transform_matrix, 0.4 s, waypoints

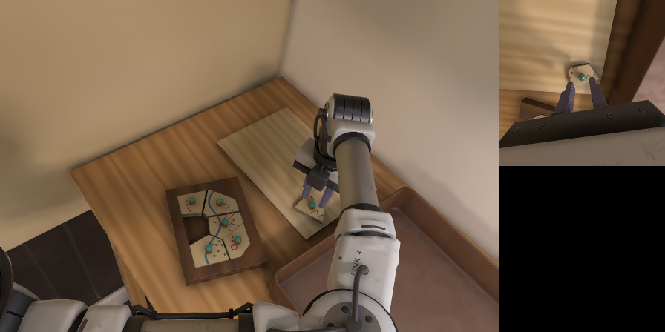R 788 -35 862, 0 0 -100, 21 -98 0, 28. Base. Camera 323 -242 1530, 48 40 -78, 73 -68 10
matrix: 0.977 0.214 0.000 0.788 0.214 -0.977 -0.001 -0.035 0.000 0.001 -1.000 0.862; gripper: 0.028
base: 0.000 0.000 0.000

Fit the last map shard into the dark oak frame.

matrix: 0.977 0.212 0.003 0.790 0.212 -0.977 -0.002 -0.034 0.003 0.002 -1.000 0.834
